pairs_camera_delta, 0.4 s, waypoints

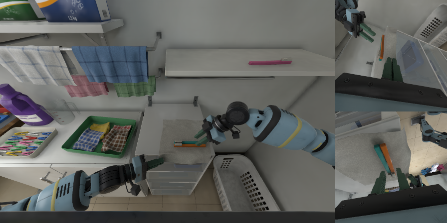R 143 134 524, -51 62 60, -2 69 -73, 29. L -33 229 511, 88 -12 46, -15 86 50, 2. Base. Head 0 43. Camera 1398, 0 -73 -68

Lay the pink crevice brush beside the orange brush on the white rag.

R: position x=+15 y=-38 z=-41 rotation rx=-0.3 ry=+8.2 rz=+7.8 | L: position x=+0 y=+0 z=+0 grip=-2 | base forward=+0 left=+0 turn_left=+0.0 | head pan=-0.1 tilt=+0.0
